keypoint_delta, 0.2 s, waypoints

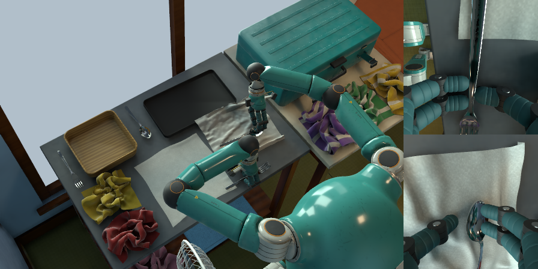R 256 1660 1065, 10 90 -41, 36 -42 -83, 26, tips 0 -23 145, 12 20 146, -12 20 146. L 207 1686 845, 7 100 -3, -52 6 85, 5, tips 0 13 129, 12 -10 130, -12 -9 131. Base. Camera 2466, 2 85 52, 100 -2 0

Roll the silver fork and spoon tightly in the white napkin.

R499498501494508516508492484t500491500i500510500m500510500 L500502500499501502503500495t500501500i500501500m500500500 B500500500
